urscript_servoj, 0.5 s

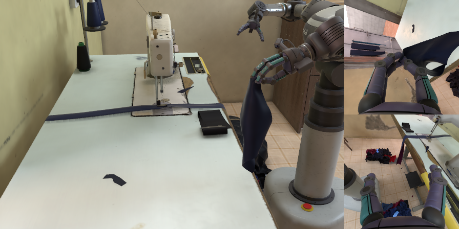R joints 123 101 59 129 -46 -48 17, 269 -194 896, 34 83 -44, 93 -24 26, 83, tips 0 -50 96, 8 49 97, -8 49 97. L joints 133 61 26 40 -20 -34 -31, 455 549 986, 89 14 -44, -38 -31 -87, 0, tips 0 3 97, 8 -5 98, -8 -2 97. Torso joints 198. Camera 668 1215 1232, -5 -90 -43, -100 6 -1
servoj([2.1479, 1.7694, 1.0219, 2.2600, -0.8024, -0.8370, 0.3018]) # right
rq_move(0) # right
set_thumb([0.000, -0.050, 0.096]) # right
set_index([0.008, 0.049, 0.097]) # right
set_middle([-0.008, 0.049, 0.097]) # right
servoj([2.3183, 1.0684, 0.4597, 0.6956, -0.3470, -0.6020, -0.5363]) # left
rq_move(255) # left
set_thumb([0.000, 0.003, 0.097]) # left
set_index([0.008, -0.005, 0.098]) # left
set_middle([-0.008, -0.002, 0.097]) # left
set_torso([0.198])

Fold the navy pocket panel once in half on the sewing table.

set_thumb([0.000, -0.004, 0.094]) # left
set_index([0.008, 0.001, 0.096]) # left
set_middle([-0.008, 0.002, 0.095]) # left
